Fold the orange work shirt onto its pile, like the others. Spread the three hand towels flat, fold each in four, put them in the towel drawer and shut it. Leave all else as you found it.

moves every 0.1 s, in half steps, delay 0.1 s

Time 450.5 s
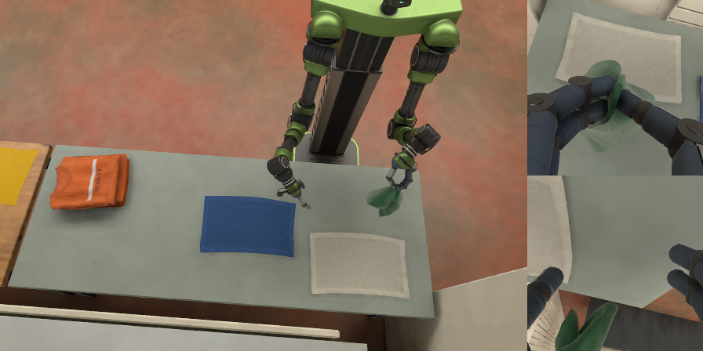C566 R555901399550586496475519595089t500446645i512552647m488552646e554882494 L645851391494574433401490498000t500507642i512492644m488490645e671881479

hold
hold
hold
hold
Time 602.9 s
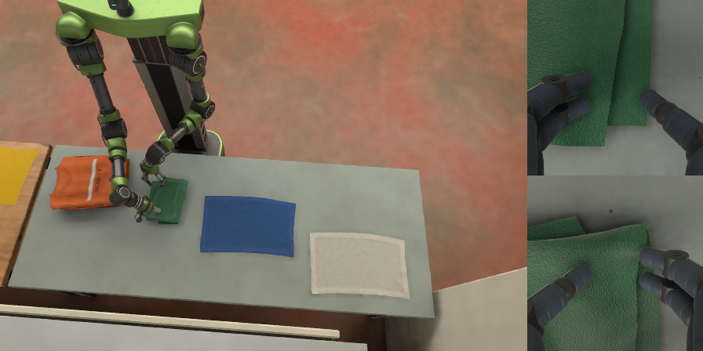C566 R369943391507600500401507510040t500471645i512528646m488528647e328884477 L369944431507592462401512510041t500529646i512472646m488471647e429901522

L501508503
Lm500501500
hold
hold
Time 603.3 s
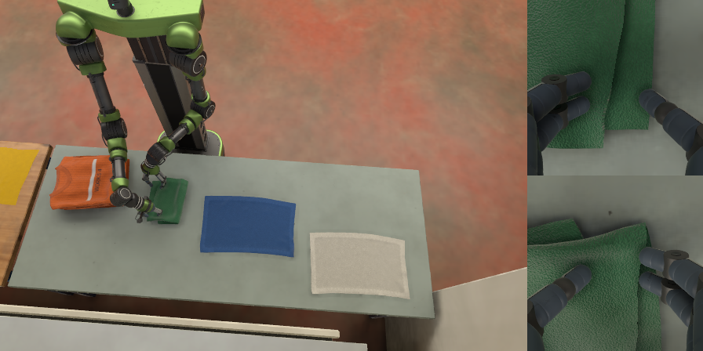C566 R369945391507600499401507510040t500471645i512528646m488528647e328884477 L369945431508592461401513510041t500529646i512472646m488471646e429901522

hold
R501502503
R501504503 Lm500502500
hold
R502502501t500504499i500497499m500497499 L502504501t500496499i500502500m500503500
R504502502t500513497i500490498m500490498 L504504500t500487496i500509498m500509498
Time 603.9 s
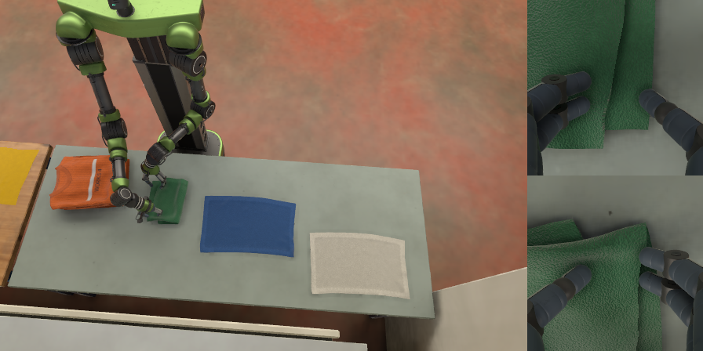C566 R369945391507600499401507510040t500471645i512528646m488528647e328884477 L369945430508592461401513510041t500529646i512472646m488471646e429901522

R504504500t500522493i500483496m500483496 L506504501t500478493i500516496m500516496
R504504500t500525490i500480494m500480494 L506504501t500475490i500520494m500521494
R504502500t500521491i500483494m500482494 L505504503t500480492i500517495m500519495
R506502501t500512496i500489497m500487496 L505502503t500488496i500512497m500514497
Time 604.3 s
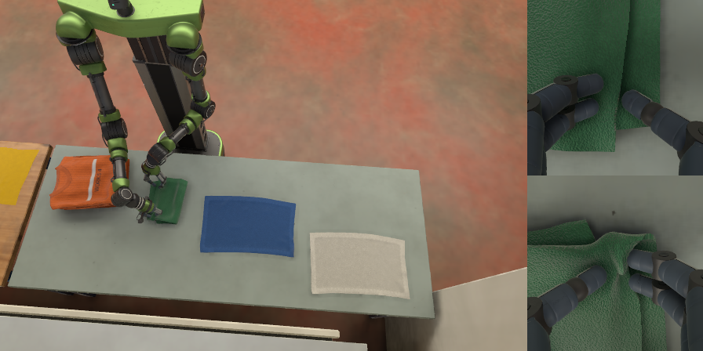C566 R370946391507600500401507510005t500491639i512512642m488513643e329884477 L370945430508592461401512510003t500507638i512488642m488485642e429901523

R507500499m500491498 L506502501i500508498m500511498
R507502499t500505499i500493499m500493498 L506504501t500499502i500503501m500506500
R507504499t500510497i500489497m500488497 L508504502t500499502
R507504499t500509497i500490497 L508504502t500501502i500501501m500503500
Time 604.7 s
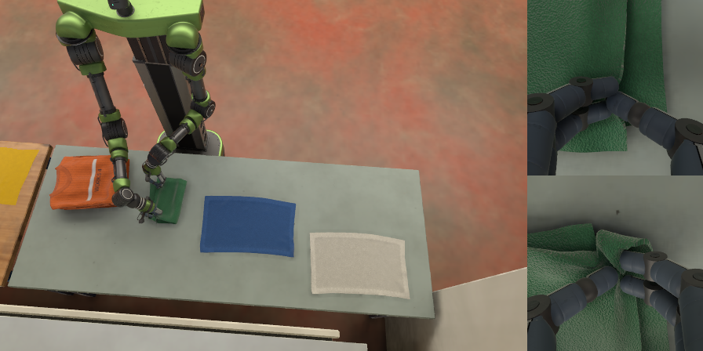C566 R371946391507600499401507510000t500493639i512511643m488511643e329883476 L370945430507592461401512510000t500502638i512494642m488491643e429901523

R509502500t500511495i500488495m500487495 L509506500t500493498i500507498m500509497
R512502500t500513494i500486495m500486494 L512506500t500489495i500510496m500512496
Rm500486494 L511506501i500511495m500513495
R506504501 Lt500489494i500511495
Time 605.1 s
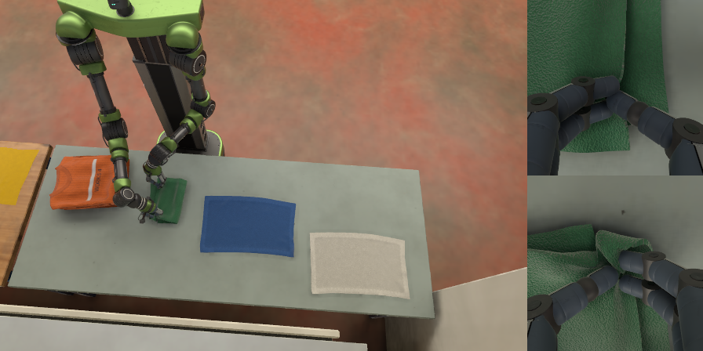C566 R372946390507600499401507510000t500494640i512510644m488510644e330883476 L372945430507592461401512510000t500501639i512495643m488494643e429901523

Rt500514493m500486494 L505504503t500489495m500512495
Ri500486494
Rm500485494 Li500511495
Lt500489494m500512495
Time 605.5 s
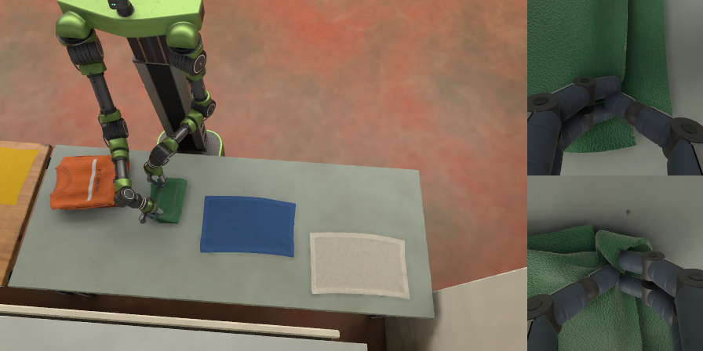C566 R373946390507600499401507510000t500494640i512510644m488509645e330883476 L372945430507592461401512510000t500500639i512496643m488495643e429901524

Li500512495
Lt500488494
L498502504501500498500t500491496i500510496m500510496
L494496506501500494500t500502501i500500499m500500499
Ri500485494 L487494507503500490500t500515505i500489502m500490502
L480494507503498486500t500522506i500479503m500482503
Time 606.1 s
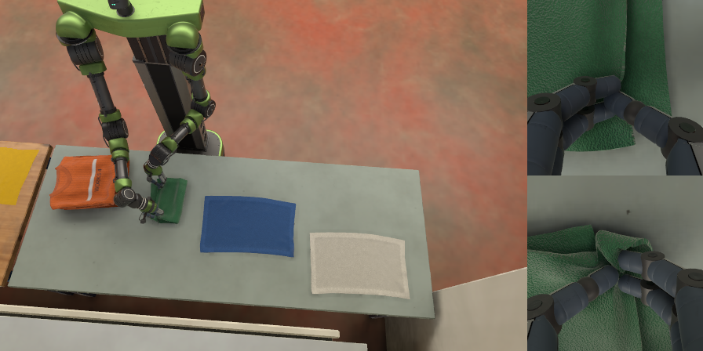C566 R373946390507600499401507510000t500494640i512510644m488509645e330883476 L372945430509592461402514510000t500501640i512495644m488495644e429901522

L478498506504498484500t500521506i500486503m500486503
Rt500515493 L479500505503498486500t500522503i500484502m500480502
L486506504503500490500t500512500i500492500m500483501
L492510502t500506499i500494500m500485500
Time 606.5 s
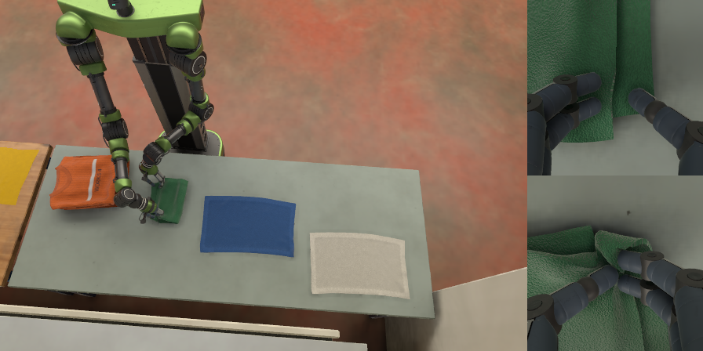C566 R373946390507600499401507510000t500494641i512510644m488509645e330883476 L369944431518591464403523510032t500526646i512477647m488476647e426901518

R501506503m500485493 L497512501501500498500m500490500
Rt500515492i500484493 Lt500499500m500495500
Lt500497500i500503500m500502500
Lt500491498i500508498m500510499
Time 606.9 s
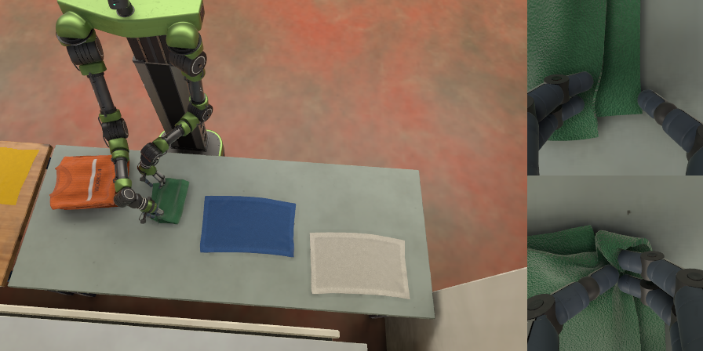C566 R373946390507600499401507510000t500494641i512510645m488509645e330883476 L368946431519591464403524510041t500528645i512473647m488466646e426901518

Lt500485495i500513496m500516497
Lt500486495i500512496m500516497
Lt500493499i500507499m500510499
Lt500500501i500501501m500504500
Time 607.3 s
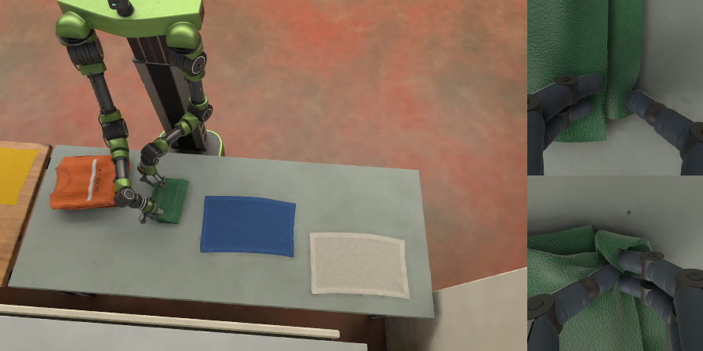C566 R373946390507600499401507510000t500494641i512510645m488509645e330883476 L368946431519591464403524510015t500514641i512485643m488478645e426901518

Lt500504503m500501501
Li500498502
Lt500504502m500500501
hold
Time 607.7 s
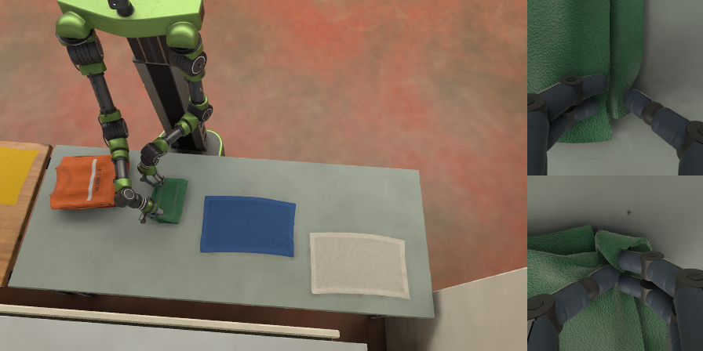C566 R373946390507600499401507510000t500494641i512510645m488509645e330883476 L368946431519591464404524510019t500518644i512484646m488478645e426901518

Lt500502501i500499501m500500501
Lt500502501i500499501
L502502501m500499501
L502504501
hold
L502506501
L503504499t500501501i500499500
Lt500502501i500497500m500500501
L504504500t500504501i500494500m500499501
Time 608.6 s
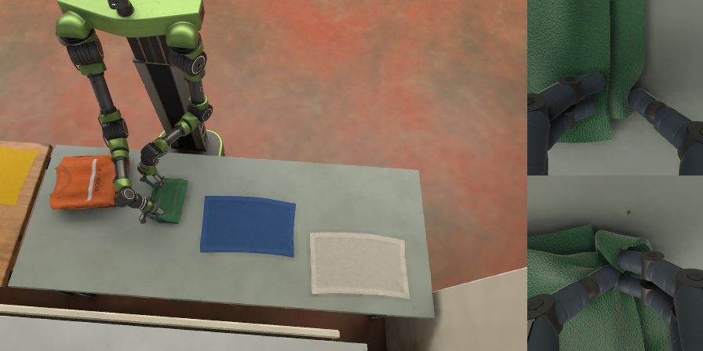C566 R373946390507600499401507510000t500494641i512510645m488509645e330883476 L368946431519591464404524510023t500520645i512482647m488478646e426901518

L504504500t500502500i500496500m500501501
L507504499t500502500i500498500
Lt500500501i500502500
Lt500496499i500503499m500501500
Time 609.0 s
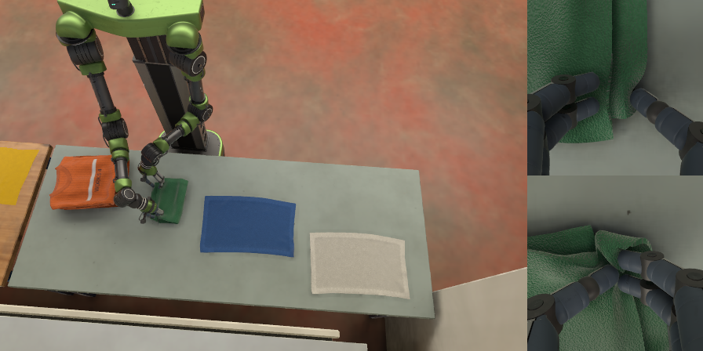C566 R373946390507600499401507510000t500494641i512510645m488509645e330883476 L369946431519591464403524510025t500522645i512479647m488480646e426901518

L506504501t500490497i500507498m500505499
L507504499t500482492i500513495m500512496
L506504501t500478490i500517494m500516495
L504504500t500481491i500516494m500517494
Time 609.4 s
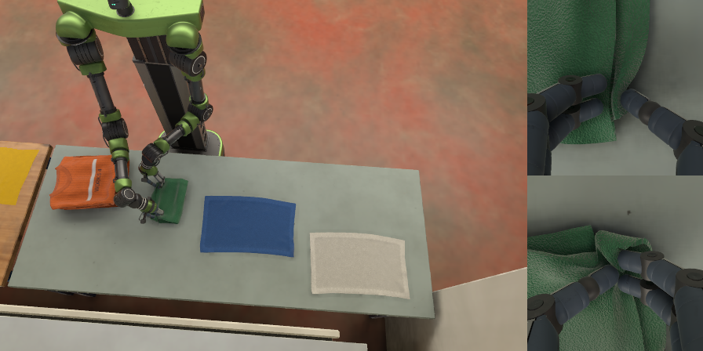C566 R373946390507600499401507510000t500494641i512510645m488509645e330883476 L370946430519591464403524510006t500509641i512488644m488485644e426901518

L504504502
L504504500t500486493i500514495m500515495
L506504501m500515495
L506504501t500485493
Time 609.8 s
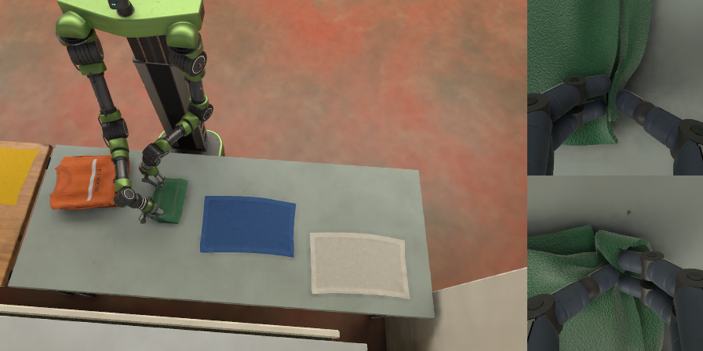C566 R373946390507600499401507510000t500494641i512510645m488509645e330883476 L370946430519591464403524510003t500508641i512488644m488487644e426901518

Li500514495m500515495
hold
Lt500484492i500515494
Lm500515494
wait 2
R505496503 L509496500501500503500
R511486501499500502500 L516484500501500507500
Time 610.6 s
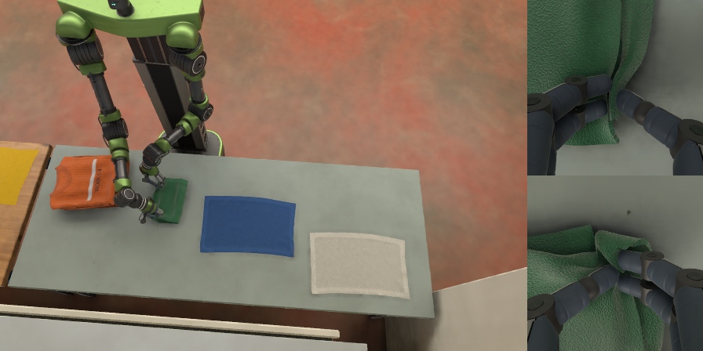C566 R373945390507600499401507510000t500494641i512510645m488509645e330883476 L371945430519591464403524510003t500508641i512489644m488488644e426901519

R521474500501500503500 L528468499502500513500
R528462499500500504500m500485493 L537454500502500517500
R535454499t500516492 L544448499500500516500t500485493i500513495m500513495
R538454498500500504500 L547448501500500512500t500491496i500508497m500508497
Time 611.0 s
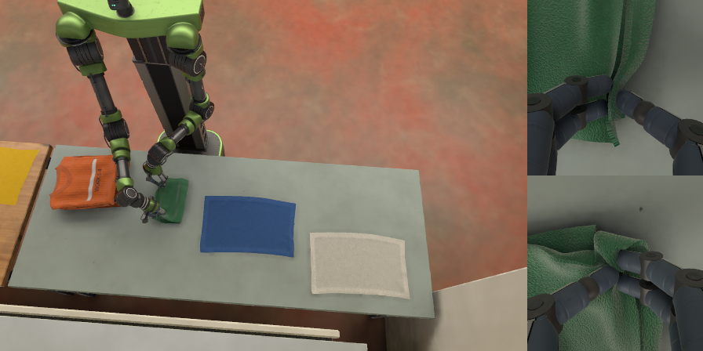C566 R377940390505600499401505510000t500494641i512509645m488508645e333882475 L376939429511593465402515510002t500508642i512489644m488489645e428901522

R540454497500500504500m500485493 L550450500501500510500t500496499i500504499m500504499
R543456496500498504500 L551454498501500510500
R544460494500498504500 L554456497501500510500t500495499i500505499
R546460495500500504500i500484492m500484492 L554458497500500509500t500494498m500506498
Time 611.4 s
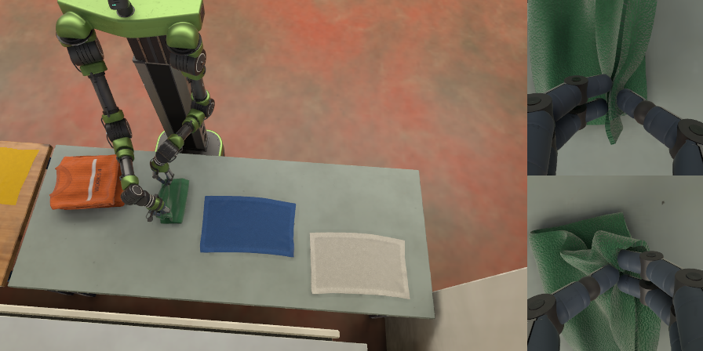C566 R385932389502600499400502510000t500495641i512509645m488509645e337879472 L386930429504594466401508510004t500509643i512489645m488488645e428901525

R548462496 L557460497501500507500i500506498
R550464496 L558464498502500505500
R551470494 L561468497500500504500t500493498
R551472494500500500500 L561474497500500504500
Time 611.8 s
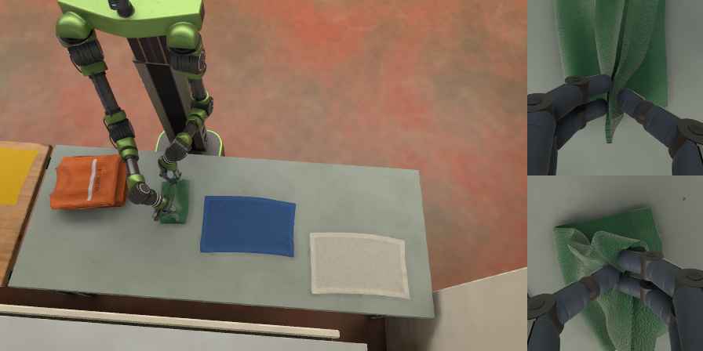C566 R394926388500600500401500510000t500495641i512509645m488508645e342874469 L396924428500594466401504511004t500509643i512489645m488488645e427901525

R553474495 L561476497500498504500i500506498m500507498
R552474497 L561476497t500493497
R545480497 L554478497501500503500i500507497m500508497
R533484498 L539482499501500503500
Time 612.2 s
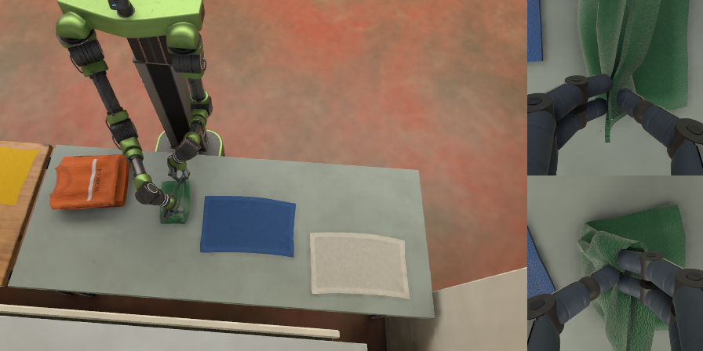C566 R403922387500600500401500510000t500495641i512509645m488508645e347869466 L407920427497594466401501510004t500509643i512489646m488488646e426901524

R519488499 L522490501
R506494501
hold
hold
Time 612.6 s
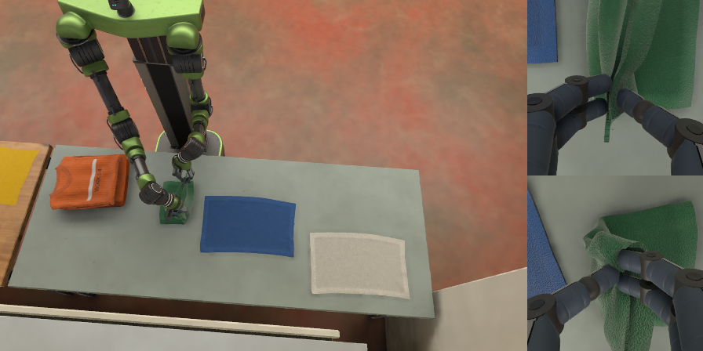C566 R406921386500600500401500510000t500495641i512509645m488508645e349868466 L410919427496594466401500510004t500509643i512489645m488488646e426901523

hold
hold
hold
R494504503 L491504504499500497500
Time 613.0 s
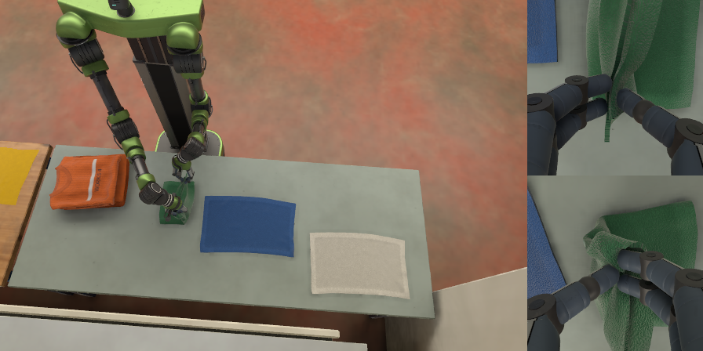C566 R406921386500600500401500510000t500495641i512509645m488508645e349868466 L410919427497594466401500510004t500509643i512489645m488488646e426901523

R487510502500500496500 L482512504497500496500
R479520505498500492500 L469522506495500493500
R473528503498500487500 L459530507492500489500
R469532506498500487500 L454534509493502487500t500490496i500509497m500510497
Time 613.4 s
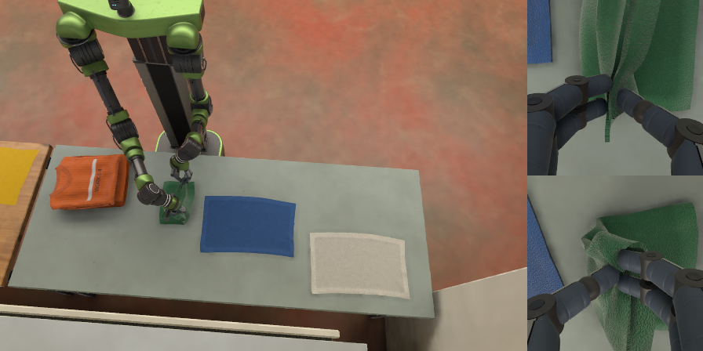C566 R403925387504600499401504510000t500495641i512509645m488508645e346871467 L406922427500593464401504510003t500509643i512489645m488488646e427901526

R469532503500500488500 L454534509493502487500t500488494i500511495m500512495
R470532504500500488500 L455536507492500489500t500485492i500513494m500514494
R469534503499500486500t500516491 L455536507491500488500t500483491i500516493m500516493
R469532503497500485500 L455536507493500487500t500481489i500517492m500517492
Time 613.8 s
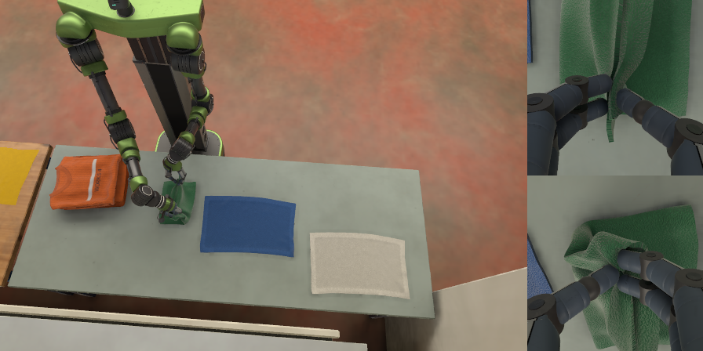C566 R398931387512599499401512510000t500494641i512509645m488508645e341875470 L398929428508591460401512510002t500508643i512489645m488488646e429900530

R469530506497500485500 L455536507496500486500t500480489i500518492m500518492
R469528506497500485500 L453536506497500485500
R470530504500500484500 L453536506497500485500
R469530503500500484500 L453536506497502485500
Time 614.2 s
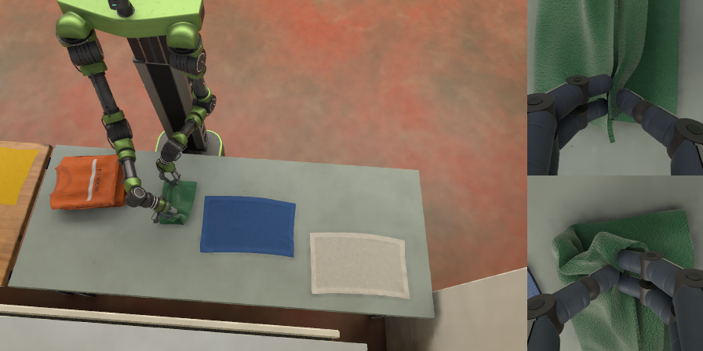C566 R393936387521598497403522510000t500494641i512509645m488508645e336879472 L390936429516589458403522509002t500508643i512489646m488489646e431900529

R470530504500500484500 L456534506499502486500
R475524504498500487500 L462530507500500488500
R482516504497500489500 L470522504500500491500
R489510503 L484512505
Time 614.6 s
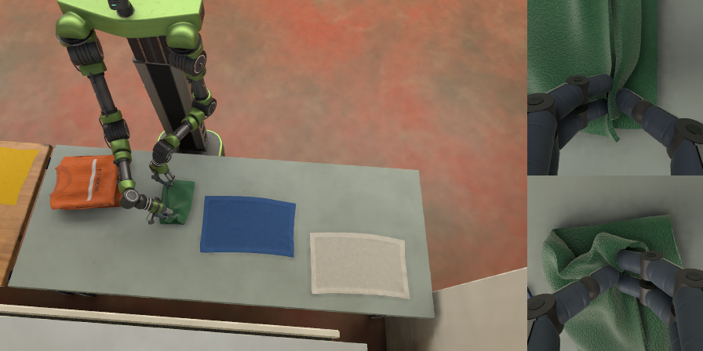C566 R388941388529595497405530510000t500494641i512509645m488508645e332881474 L383941429523587457405530510002t500508643i512490645m488489646e430900525

R495504502 L493504505499500497500
L498500504
hold
hold
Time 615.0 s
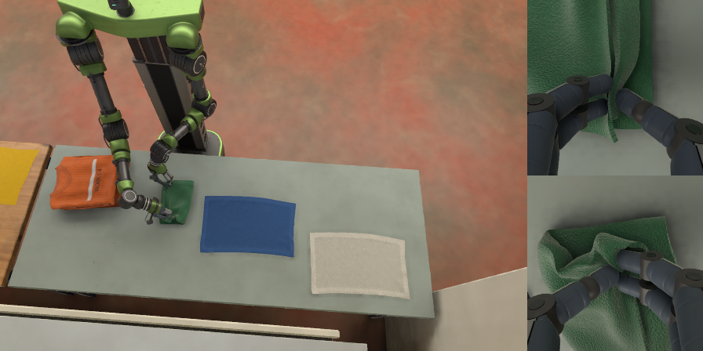C566 R388942388531595497405531509000t500494641i512509645m488508645e332881474 L383942429524587457405531509002t500508643i512490645m488489646e430901525

R496498500 L497498501
R490498497 L496498498
R484498496 L496500495
R479496493 L494500494
R475496491 L493498492
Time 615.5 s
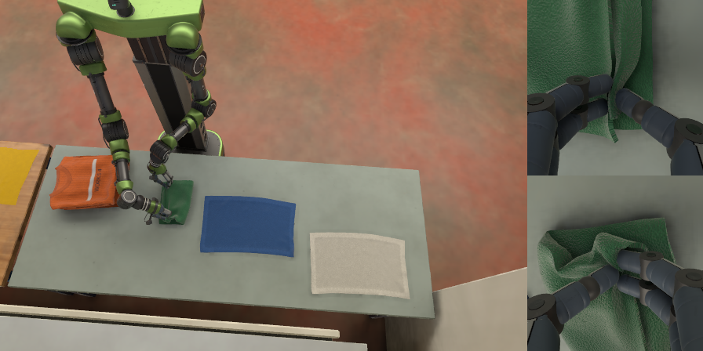C566 R386941387531595496405531509000t500494641i512509645m488508645e331881474 L382942429524587457405531509001t500508643i512490645m488489646e430901524

R475496491 L493498492t500485492i500513494m500514494
R479498493 L495498493t500491496i500509496m500509496
R484498496 L496500495t500493497i500507497m500507497
hold
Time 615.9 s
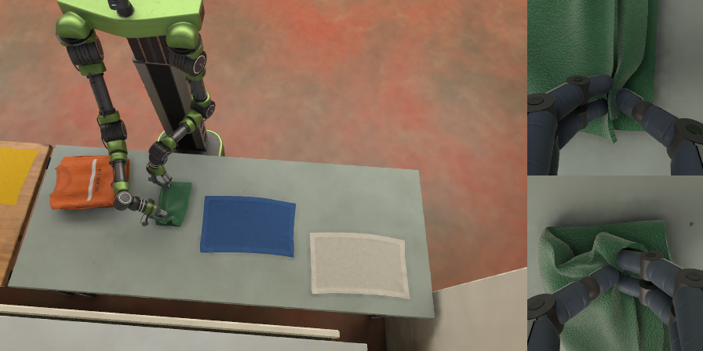C566 R382941386531595496405531509000t500494641i512509645m488508645e329881473 L381942427524587457405531509002t500508643i512490645m488488646e429901522

hold
hold
R494500503i500484493m500485493 L494498503t500493497m500508497
R487500502t500510495i500490495m500490495 L486498504t500497499i500504499m500505498
R480500503501500507500t500492502i500505500m500506500 L480498503501500507500t500510502i500492501m500494500
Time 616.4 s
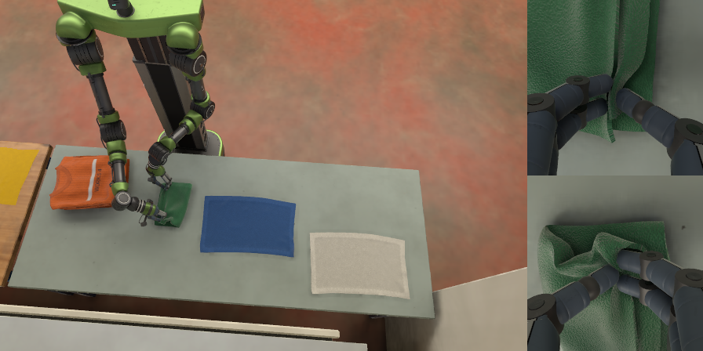C566 R381941385531595496405531509000t500494641i512509645m488508645e329881473 L380942427524587457405531509003t500508643i512490646m488488646e428901522

R476498503501500514500t500489504i500507502m500508502 L475498504503500515500t500509502i500494501m500496500
R472496505502500522500t500478504i500517502m500518502 L472498505502500522500t500518502i500485501m500487501
R469494506504500523500t500486503i500509502m500509502 L469496506501500523500t500507501i500495500m500496500
R467492507504500523500t500481501i500512500m500512500 L466492504501500523500t500511500i500489500m500490500
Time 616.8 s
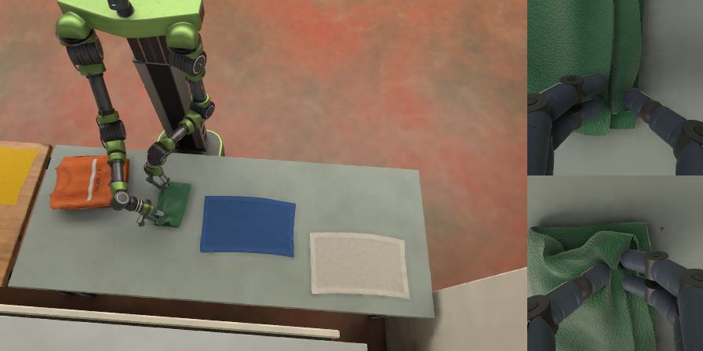C566 R376941386522598497403522510022t500480645i512519646m488519646e329881473 L376942427516589458403522510024t500521645i512480647m488480647e428901522

R465488506502500522500t500485500i500512500m500512500 L466488504502500522500t500511500i500488500m500488500
R469478506501500519500t500491500 L469478503501500519500m500489500
R477464504501500514500 L477464504501500514500
R490444501500500509500t500501500 L490444501
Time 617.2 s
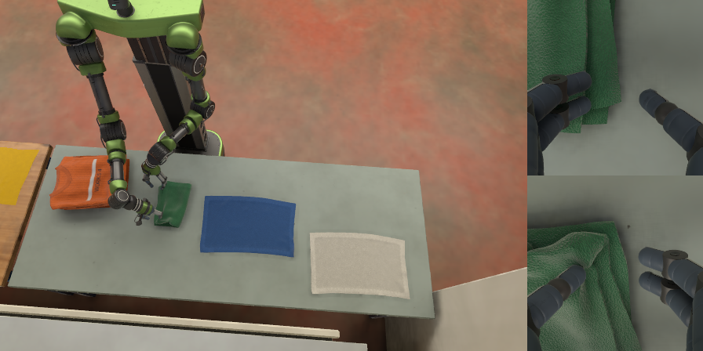C566 R370939386510600499401510510049t500465646i512531647m488531647e329881474 L370940428505591459401510510046t500532646i512469647m488469647e428901522

R504428502 L504428502
R520418502 L521420500
R532418499 L532420499
R535430499 L535430499
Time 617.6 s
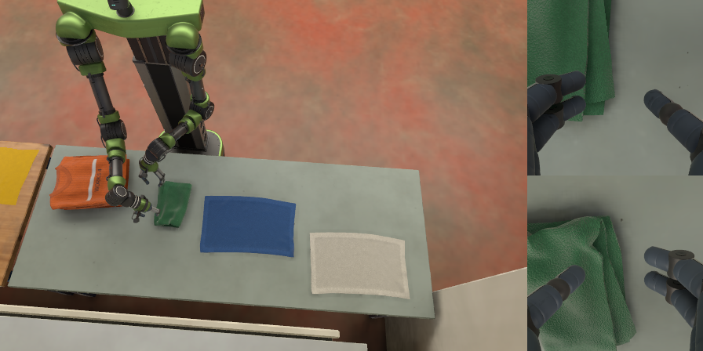C566 R371926386507600498401507510050t500466646i512532647m488532647e330880472 L371927428502591459401507510049t500534646i512467647m488467646e427901520

R532446499 L530446498
R521468500 L519468499
L509486500
hold
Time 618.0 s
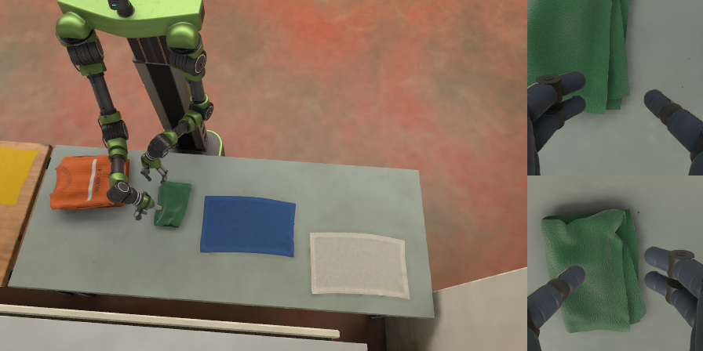C566 R376918386507600499401507510050t500466646i512532647m488532647e333878471 L376919427502591459401507510049t500534646i512467647m488467646e427901519

R499496502
hold
hold
hold
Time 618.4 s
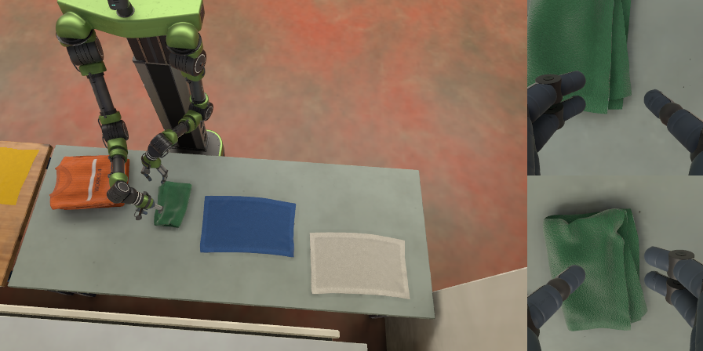C566 R376917386507600499401507510050t500466646i512532647m488532647e333878471 L376918427503591459401507510049t500534646i512467647m488467646e427901519

R485498499500506500500 L514496492503496504500
R468496496499512502500t500501500i500499500m500499500 L528494481503488506500i500501500m500501500
R445494493499520502500 L548492467506478510500
R431494489498526504500 L561492458509472512500t500499500
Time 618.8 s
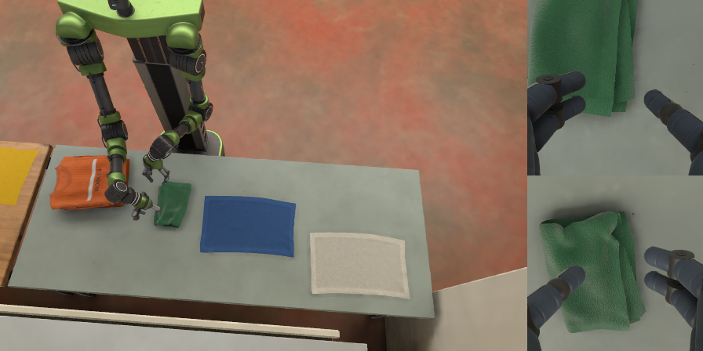C566 R372917385506600498402506516049t500466646i512532647m488532647e331879471 L380918424502592461400504504049t500534646i512468647m488468646e426901518

R421492486498532504500t500504499i500497499m500497499 L572492451510468515500t500496499i500503499m500503499
R417492484498534504500t500501500i500499500m500499500 L575490450510468515500t500499500i500501500m500501500
R417492484498532504500t500504499i500497499m500497499 L578490449508466514500t500496500i500503500m500503500
R416492486497532505500t500501500i500500501m500500501 L575490450508466514500t500500501i500500501m500499500
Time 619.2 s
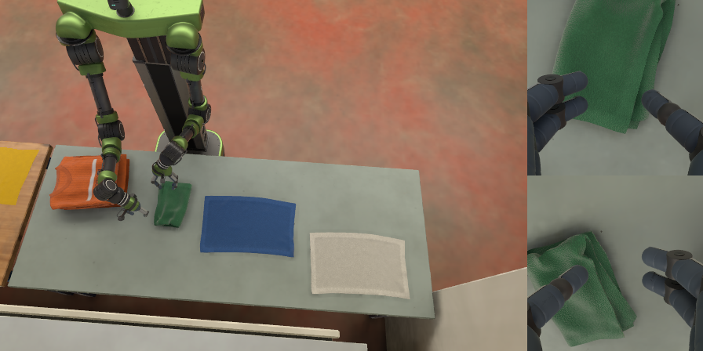C566 R357916382504600496407505535045t500468645i512530646m488530646e325882473 L393916415500595468401495484045t500532645i512469646m488469646e425901513

R418494487497532505500t500504500i500498500m500498500 L573492446510466515500t500496500i500503500m500502500
R418496487500534504500t500500501i500500501m500501500 L566494445511466513500t500499500i500501500m500500501
R416504486501534503500m500499500 L554502438512466511500t500501500
R416510486501534503500t500499500 L538508430512466507500t500501500m500501500
